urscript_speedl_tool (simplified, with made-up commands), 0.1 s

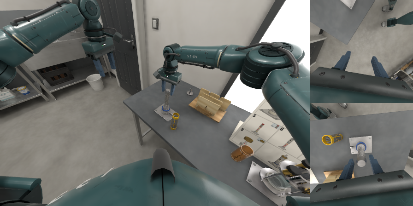R 73 365 465, 0 100 1, -79 -1 61, 45. L -214 224 442, 0 100 0, -39 0 -92, 63. Base. Head 3 45. Camera 551, 0 70 71, 100 0 0

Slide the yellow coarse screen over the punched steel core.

right: speedl(in_tool([0.024, -0.040, -0.190, 0.00, 0.00, 0.00]), a=5)
right: rq_move(150)
left: speedl(in_tool([0.000, 0.000, 0.000, 0.00, 0.00, 0.00]), a=5)
left: rq_move(110)
set_base([0.000, 0.000, 0.00])
set_head([0.00, 0.00])
